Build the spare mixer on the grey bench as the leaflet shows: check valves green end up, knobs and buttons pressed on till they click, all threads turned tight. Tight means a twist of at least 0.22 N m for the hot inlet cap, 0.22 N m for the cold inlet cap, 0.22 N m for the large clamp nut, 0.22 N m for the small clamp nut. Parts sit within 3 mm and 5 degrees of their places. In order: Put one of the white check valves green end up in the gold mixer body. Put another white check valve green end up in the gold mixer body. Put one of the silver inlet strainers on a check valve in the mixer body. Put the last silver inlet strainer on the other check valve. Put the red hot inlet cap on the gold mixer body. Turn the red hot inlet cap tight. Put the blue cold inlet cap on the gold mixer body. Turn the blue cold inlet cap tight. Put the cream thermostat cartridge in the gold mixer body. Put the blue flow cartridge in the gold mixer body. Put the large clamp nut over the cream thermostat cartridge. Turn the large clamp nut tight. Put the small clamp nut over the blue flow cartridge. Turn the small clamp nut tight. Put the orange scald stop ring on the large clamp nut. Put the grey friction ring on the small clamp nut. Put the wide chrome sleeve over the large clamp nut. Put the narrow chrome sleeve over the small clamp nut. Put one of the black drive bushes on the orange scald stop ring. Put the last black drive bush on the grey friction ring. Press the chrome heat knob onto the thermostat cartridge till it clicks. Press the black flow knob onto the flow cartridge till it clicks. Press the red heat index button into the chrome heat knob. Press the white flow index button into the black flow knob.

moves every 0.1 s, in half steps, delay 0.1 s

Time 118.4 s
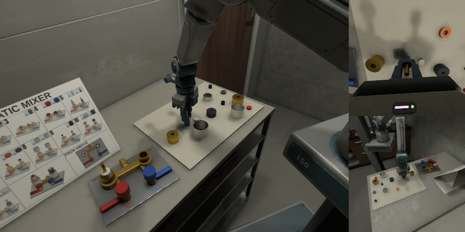C538 R501629412500600500560500580022e527503360

R468444460
R451448444
R440460429e487484431
R434472423
R431478420
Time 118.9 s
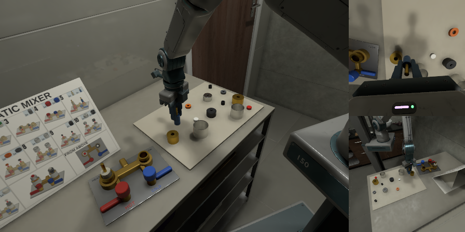C538 R490617398500600500560500580022e527496348

R431482420
R432486422
R434488423
R438490425
R443494432
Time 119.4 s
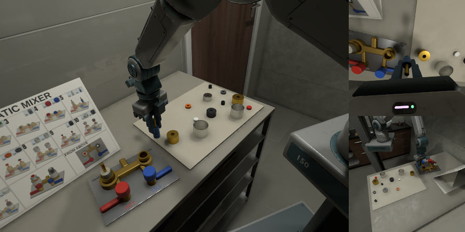C538 R472613378500600500560500580022e523497333

R450502442
R462514458
R476522474
R490522487
R496514495
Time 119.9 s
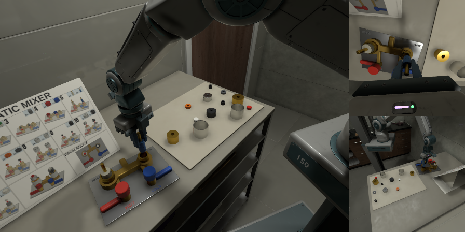C538 R462616366500600500560500580022e519502325

hold
hold
hold
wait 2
R500510500
R500518500
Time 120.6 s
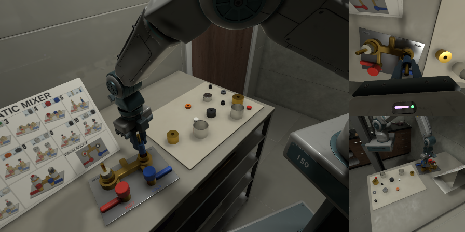C538 R462617366500600500560500580022e519503325

R500522500
R501520502
R501528502e488520499
R500536500
R500532500
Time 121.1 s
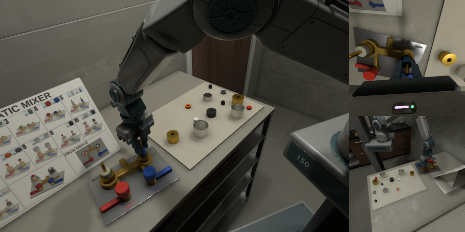C538 R462624366500600500560500580022e517507326

R500522500
hold
hold
hold
R500502500500500500514
hold
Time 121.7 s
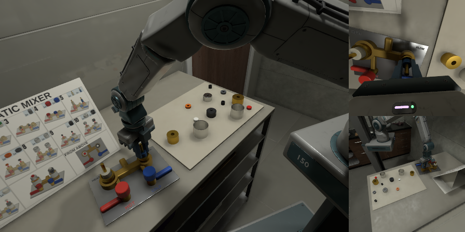C538 R462627366500600500560500580022e515510326

hold
hold
R502490499
R502476499
R500454500
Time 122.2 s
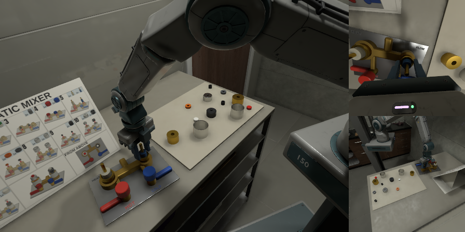C538 R462627366500600500560500580036e515510326

R501432502
R511428510500498500506
R531440523500494500500
R554462543499486498511
R573482560500476500500
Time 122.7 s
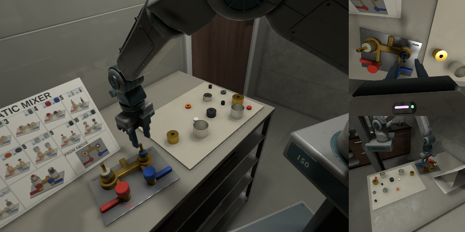C538 R465612368500600500559500581042e521499326

R587498571500470500507
R592504572500466500500
R590508572500464500508e529476557
R590510572502464499500e530482559
R591512574502464499500e533484564
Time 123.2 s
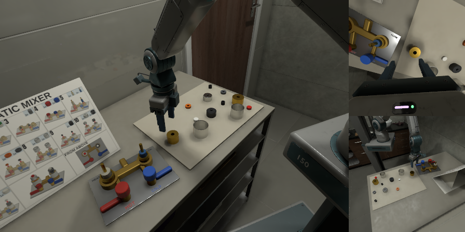C538 R486611386499600500535500594065e529490339

R591510574500464500500
R591510574500464500500
R590510572502464499500
R592510572502464499500
R590510572500464500500
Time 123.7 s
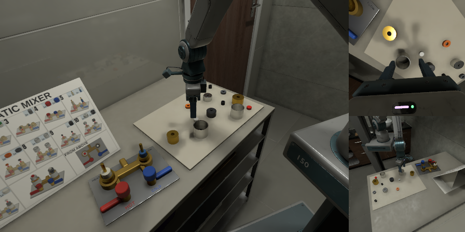C538 R510614405500600500503500600065e540486357

R590510572500464500500
R591510574502464499500
R590510572502464499500
R590510572500464500500
R590510572500466500500
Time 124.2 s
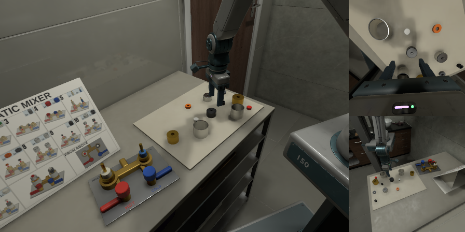C538 R534617424500600500470500595065e553486375

R589512571502466499500
R580514566502466499500e547518548
R572518559502468499500
R558524548500474500500
R545532534500484500500
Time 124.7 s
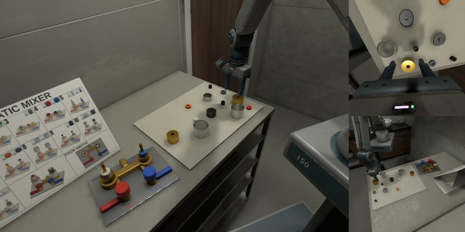C538 R556620441500600500442500582065e567490390

R525530519500492500500
R509522509
R501512502
hold
hold
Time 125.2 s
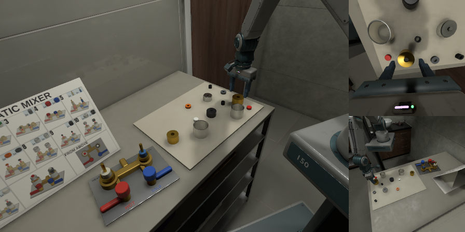C538 R562627446500600500436500577065e572495396

hold
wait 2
R500514496
R499528494
R499542494
R499546498
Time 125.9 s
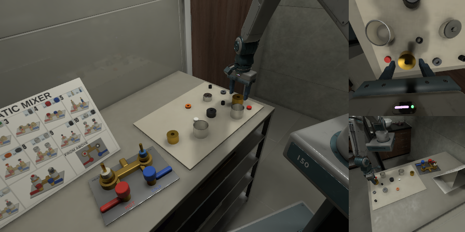C538 R562630445500600500436500577065e571497397

R500536500
R500520500
R500508500
hold
hold
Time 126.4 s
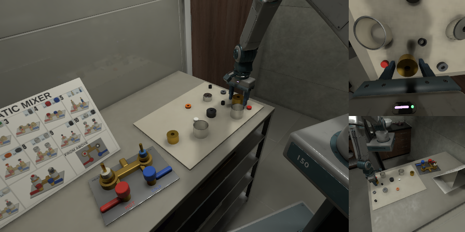C538 R562637445500600500436500577065e571502401

R500498500500500500460
R500498500500500500460
R500500500500500500460
R500500500500500500490
R500500500500500500490
R500500500500500500490
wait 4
R500484500
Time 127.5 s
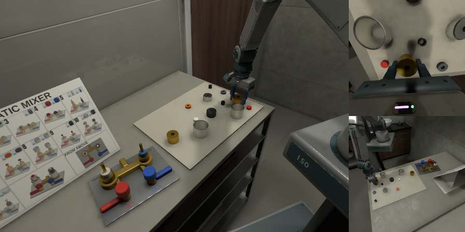C538 R562637445500600499436500577051e571502401

R496464497
R484438485502494499500
R467424473502488499500
R444428456500478500500
R426444442498470501500
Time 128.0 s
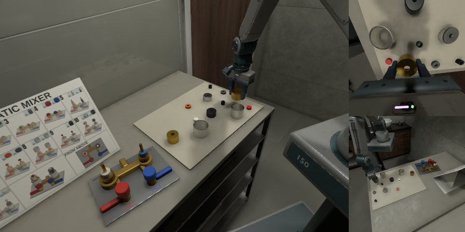C538 R559626443500600501433499574051e570494394

R415462432499464498500
R411476429499464498500e456478450
R408484428500464500500e456484454
R408486428500462500500e460486457
R408484428500462500500e462490458
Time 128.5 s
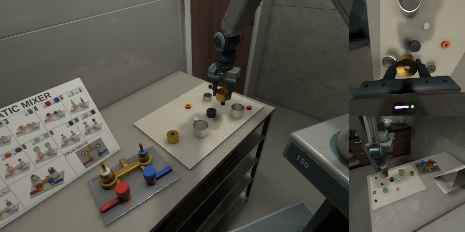C538 R537616426500600500414500551051e561485381

R408486428498464501500e465494459
R409486430498464501500
R409484430500464500500
R408484428501462502500
R408484428501462502500
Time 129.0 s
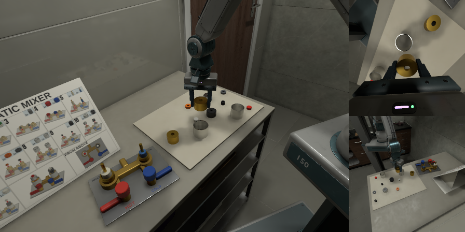C538 R513613408500600500402501519051e551483370

R411486429500462500500
R408486428500464500500
R408486428500464500500
R408484428500464500500
R411486429498462501500
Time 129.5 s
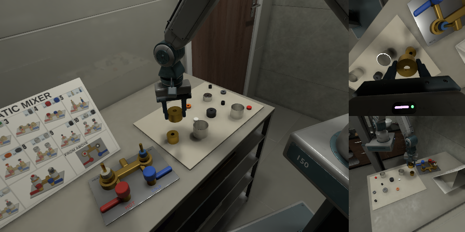C538 R489609389500600500401500485051e543485361

R408486428498462501500
R408486428501464502500e460524466
R408484428501464502500
R410484428500462500500
R412484431500462500500
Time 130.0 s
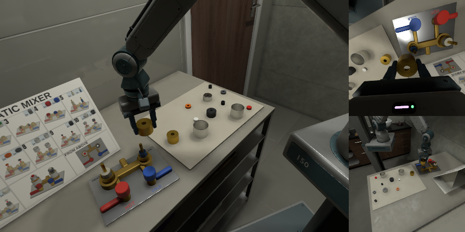C538 R465605370500600500412500453051e532491353

R413488433501464502500
R415492434501464502500
R423500441500468500500
R434512450498474501500
R452526463499484503500
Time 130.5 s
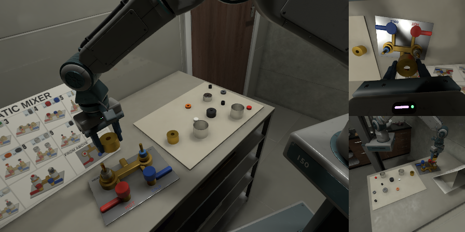C538 R443603353501600500432501427051e521504347

R471534476501492502500
R487528491
R495518498500498500500
hold
hold
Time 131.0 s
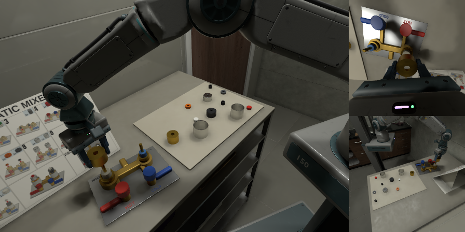C538 R435610347500600500438500421051e516514344

R503500501
hold
hold
R500498500
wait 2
R502510499
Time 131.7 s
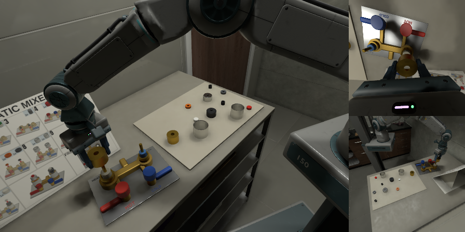C538 R435610348500600500438500421051e516514344

R504524498
R504538498
R500542500
R500538500
R500530500
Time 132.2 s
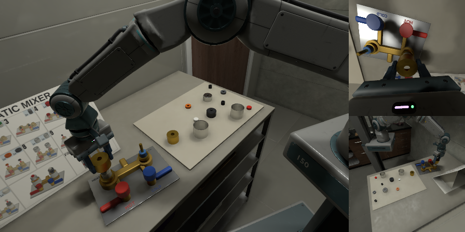C538 R436617347500600500438500421051e514517344

R500524500
R500522500
R500528500
R500534500
R500528500
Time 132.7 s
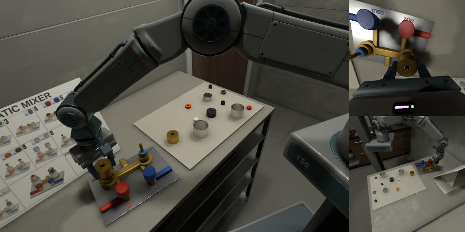C538 R436625347500600500438500421051e513522345

R502518499
R500508500
hold
R500502500
hold
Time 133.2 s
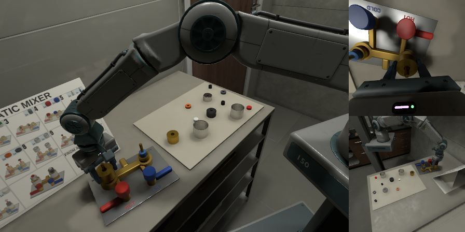C538 R436629347500600500438500421051e512525345

R500502500500502500505
R500502500500508500500
R500502500500520500500
R500502500500554500500
R500502500500588500500
R500502500498604501500
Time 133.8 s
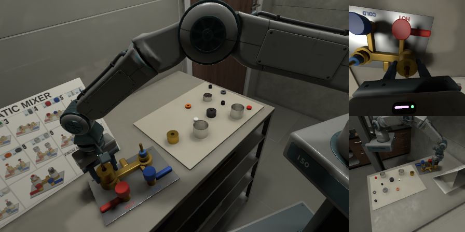C538 R436629347500600500425500434051e512524343

R501502502498608501500
R501502502498608501500
R503502501500608500500
R503502501500608500500e493502466
R503502501499608498500
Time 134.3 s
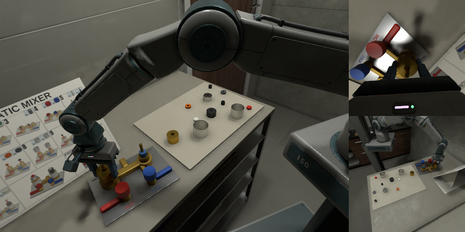C538 R436629347500600500403500523051e511524337

R503502501499608498500
R504502500499606498500
R504502500497606499500
R504502500497608499500
R506502499497608499500
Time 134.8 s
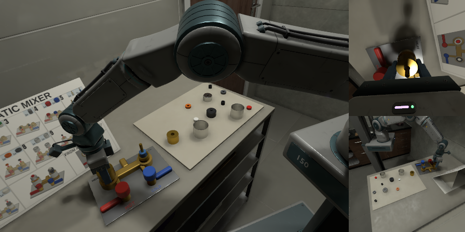C538 R435629347499600500464499593051e510525330

R506502499497608499500
R506502499497608499500
R506502499496608497500
R505502497496608497500
R505502497497608499500
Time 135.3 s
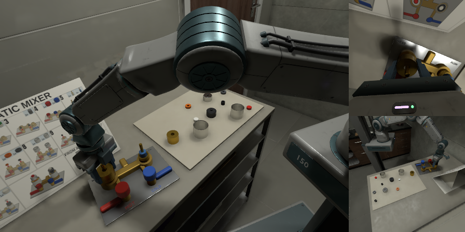C538 R435629348499600501557500582051e509526324

R505502497497608499500
R505502497497606499500
R504502498498606501500e498514472
R504502498498608501500
R504502498498608501500
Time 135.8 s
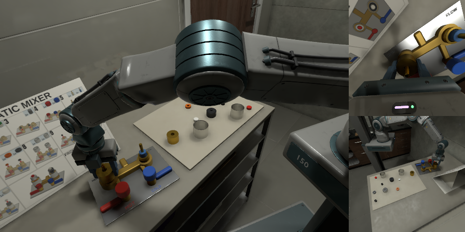C538 R436629348500600501600500500051e509529318

R503502496498608501500
R503502496498608501500
R503502496497608499500
R502502499497608499500
R502502499497600499500
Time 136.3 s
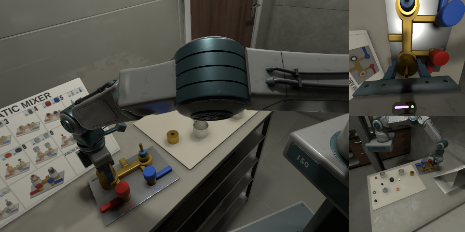C538 R436629348500600500556500417051e508532313

R502502499499564498500
hold
hold
hold
R502502499499492498514
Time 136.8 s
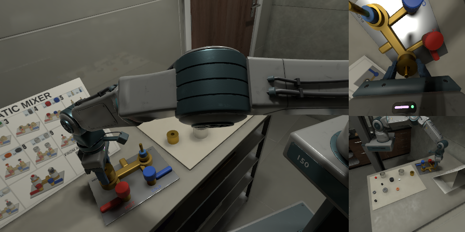C538 R436629347500600501512501401051e508534311

R502502499499478498500
R502502499500442500500
R500500500500408500500e502492508
R500498500500392500500
R500500500500388500500
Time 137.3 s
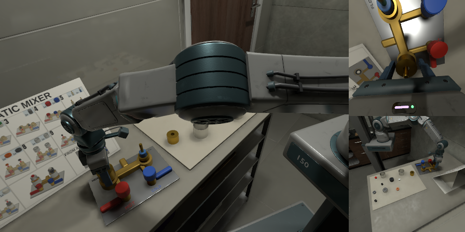C538 R436629347500600500548500412065e508533313

R498498501500388500500
R500500500500388500500
R500500500501388502500
R500500500501388502500
R500498500500388500500
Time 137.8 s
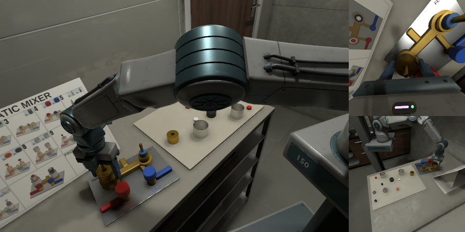C538 R436629347500600500600500495065e509529318

R500498500500388500500
R500500500502388499500e502492519
R500500500503388501500
R500500500500388500500
R500498500500388500500
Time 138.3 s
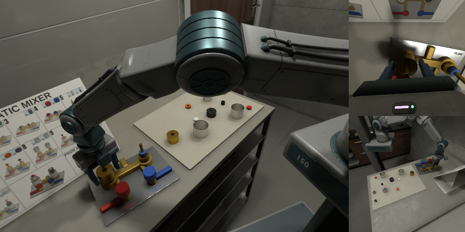C538 R436629347500600500557500582065e509527323

R500500500500388500500
R499500498501390502500e502494519
R501500502501390502500
R502498499500388500500
R500498500502388499500
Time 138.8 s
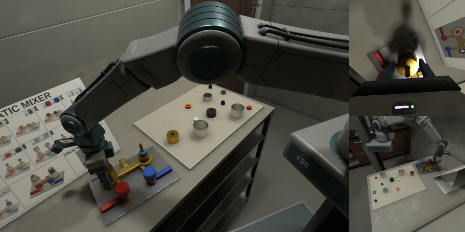C538 R436629347500600500461500592065e510525330

R500500500503388501500
R500500500501388502500
R500498500500388500500
R500500500500388500500
R500500500500388500500
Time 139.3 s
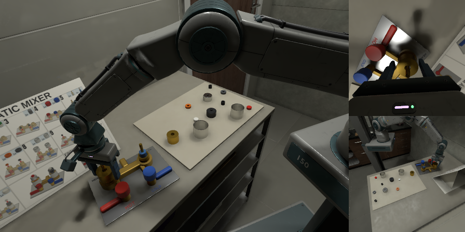C538 R436629347500600500401500514065e511524337

R500500500501388502500
R500500500501388502500
R500500500501388502500
R500500500502396499500e501506517
R500500500500434500500
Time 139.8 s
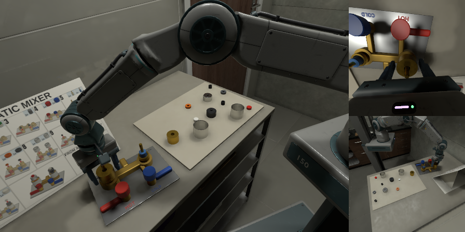C538 R436629347500600500436500423065e512525345

R500500500500476500500
hold
R500500500500500500500
hold
hold
R502498499500508500483
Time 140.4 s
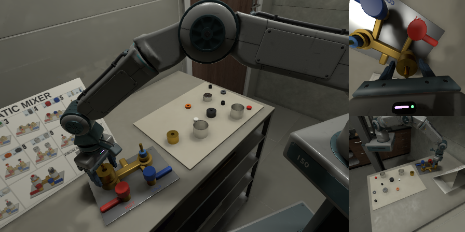C538 R436629347500600500461500408065e512525346

R502498499500522500500
R500500500500556500500
R500500500500592500500
R500500500500610500500
R500500500498612501495
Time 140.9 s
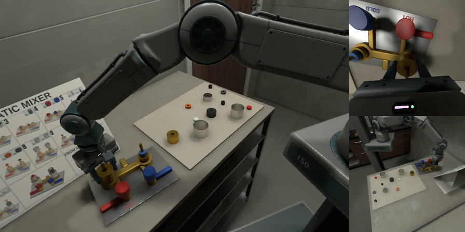C538 R436629347500600500429500429051e512525343

R500500500497612499500
R501500502497612499500
R503500501498612501500
R503500501500612500500
R503500501500612500500
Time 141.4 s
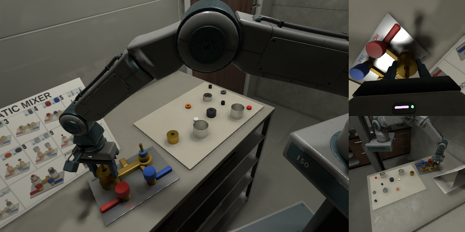C538 R436629347500600500403500523051e511524337

R503500501499612498500e497504466
R504500500499612498500
R504500500499612498500
R504500500499612498500
R506500499497612499500
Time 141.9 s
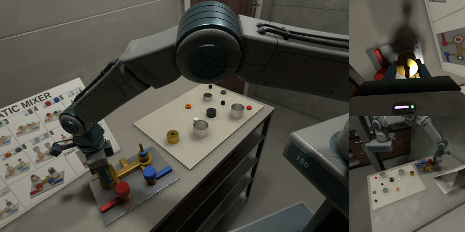C538 R435629347499600500468500595051e510525329

R506500499497612499500
R506500499497612499500
R505500497496612497500
R505500497496612497500
R505500497497612499500
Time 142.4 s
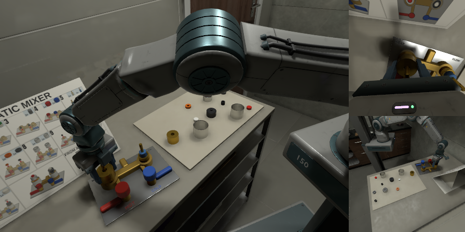C538 R435629348499600501564500577051e509527323

R505500497497612499500
R504500498497612499500
R504500498498612501500
R504500498498612501500e499514474
R503500496498612501500
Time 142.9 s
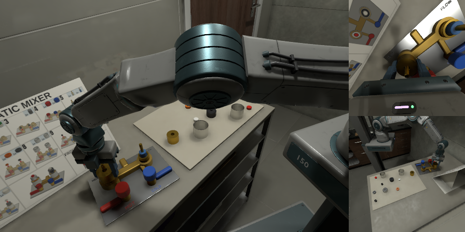C538 R436629348500600501599500486051e508530318

R503500496498612501500
R503500496498612501500
R502500499498612501500
R502500499497604499500
R502500499499566498500
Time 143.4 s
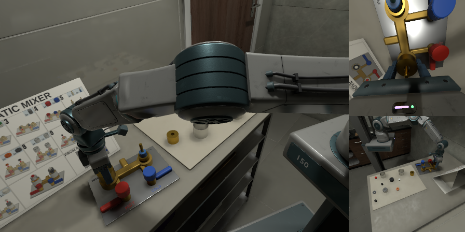C538 R436629348500600500540500409051e508533312

R502500499499526498500
hold
hold
R502500499500492500514
R502500499500478500500
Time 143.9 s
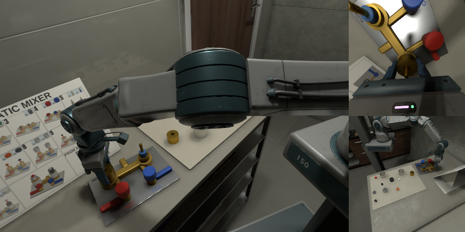C538 R436629347500600500512500401051e508534311

R502500499500442500500
R500500500500408500500
R500500500500392500500e498492514
R500500500500390500500
R500500500500388500500
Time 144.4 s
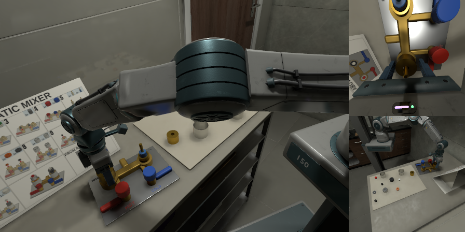C538 R436629347500600500565500424065e508532314

R500498500501388502500
R500498500501388502500
R500498500502388499500
R500500500502388499500
R500500500500388500500
